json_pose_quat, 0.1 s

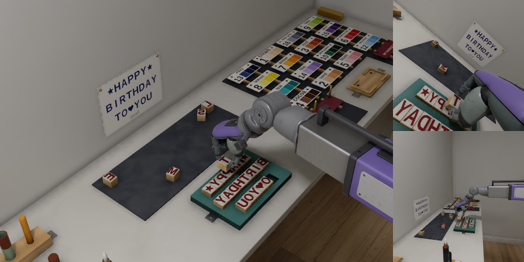R 746 11 872, 0 1 -100, 99 12 0, 8, tips 15 26 122, 16 66 123, 7 32 70, -8 29 64, -17 31 57. Base. Camera 82 682 1743, 58 -51 -64, -67 -74 -2
{"arm": {"position": [0.746, 0.011, 0.872], "rotation": [0.001, -0.664, -0.747, -0.004], "gripper": 0.008, "thumb": [0.015, 0.026, 0.122], "index": [0.016, 0.066, 0.123], "middle": [0.007, 0.032, 0.070], "ring": [-0.008, 0.029, 0.064], "little": [-0.017, 0.031, 0.057]}, "base": [0.000, 0.000, 0.000]}

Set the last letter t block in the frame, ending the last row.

{"arm": {"position": [0.699, -0.030, 0.871], "rotation": [0.000, -0.662, -0.750, 0.002], "gripper": 0.000, "thumb": [0.016, 0.040, 0.118], "index": [0.016, 0.054, 0.121], "ring": [-0.008, 0.029, 0.063], "little": [-0.016, 0.031, 0.057]}}
